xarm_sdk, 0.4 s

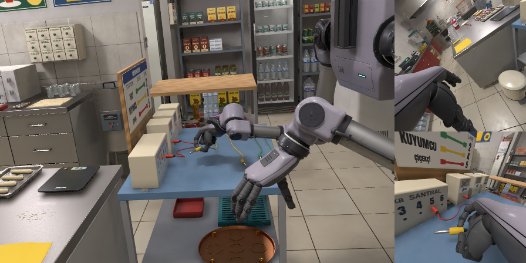R 498 -412 70, 48 4 -88, 27 -96 10, 0, tips 12 35 107, 22 55 109, 5 45 63, -12 43 56, -28 40 51. L 412 289 186, 0 0 -100, -100 0 0, 96, tips 15 12 123, 26 -105 124, 5 -106 125, -16 -106 122, -40 -102 103. Base. Camera 585 1001 596, -6 -95 -30, -99 9 -9
right.set_servo_cartesian([497.7, -412.4, 70.3, 173.4, -27.8, 18.8])
right.set_gripper_position(0)
right.move_thumb(11.8, 35.3, 107.5)
right.move_index(21.6, 54.6, 109.2)
right.move_middle(5.0, 44.8, 62.8)
right.move_ring(-11.8, 43.1, 55.7)
right.move_little(-27.7, 40.1, 51.1)
left.set_servo_cartesian([412.4, 289.4, 186.0, 180.0, 0.0, -90.0])
left.set_gripper_position(850)
left.move_thumb(15.0, 12.0, 123.1)
left.move_index(25.9, -105.4, 124.4)
left.move_middle(5.0, -106.2, 125.3)
left.move_ring(-16.1, -106.3, 121.7)
left.move_little(-39.7, -102.0, 103.2)
base.move(0.0, 0.0, 0.0)

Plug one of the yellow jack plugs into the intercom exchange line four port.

right.set_servo_cartesian([526.7, -410.3, 65.1, 170.9, -29.2, 2.3])
right.move_thumb(22.8, 56.3, 94.5)
right.move_index(20.5, 35.6, 95.2)
right.move_middle(5.0, 44.8, 61.8)
right.move_ring(-11.7, 43.1, 55.6)
right.move_little(-27.7, 41.1, 50.1)
left.set_servo_cartesian([412.4, 289.4, 186.0, 179.9, 0.0, -90.0])
base.move(-0.1, 0.0, 0.0)
